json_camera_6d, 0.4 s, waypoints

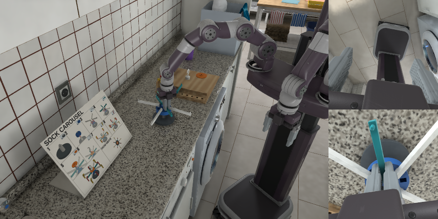R 12 -13 1457, 0 80 59, -93 22 -30, 8. L 440 99 1031, 0 80 59, -60 -48 64, 94. Base. Camera 971, 0 -80 -59
{"right": {"position": [0.012, -0.013, 1.457], "rotation": [0.372, 0.553, -0.746, -0.928, 0.219, -0.300], "gripper": 0.008}, "left": {"position": [0.440, 0.099, 1.031], "rotation": [-0.800, 0.355, -0.484, -0.601, -0.477, 0.642], "gripper": 0.094}, "base": [0.000, 0.000, 0.000]}

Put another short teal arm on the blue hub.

{"right": {"position": [0.013, -0.004, 1.464], "rotation": [0.371, 0.552, -0.746, -0.929, 0.218, -0.301], "gripper": 0.000}, "left": {"position": [0.440, 0.099, 1.031], "rotation": [-0.800, 0.356, -0.484, -0.601, -0.477, 0.642], "gripper": 0.094}, "base": [0.000, 0.000, 0.000]}
